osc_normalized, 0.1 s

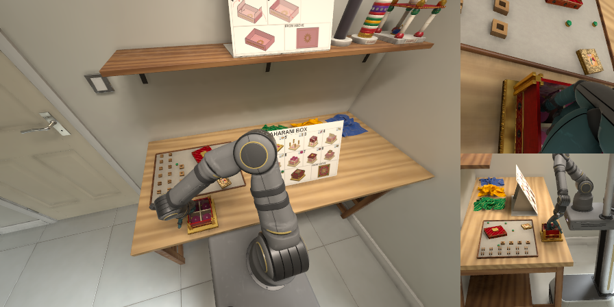R 281 261 62, -23 20 -95, 73 -61 -30, 60, tips 13 -11 103, 13 87 105, 6 36 62. Base. Camera 16 142 715, 65 -15 -75, -23 -97 0

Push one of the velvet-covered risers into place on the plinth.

[0.001, 0.001, 0.015, 0.000, 0.000, 0.000, -0.48, 0.000, 0.000, 0.000, -0.004, 0.007, -0.003, 0.000, 0.000, 0.000, 0.000, 0.000, 0.000]
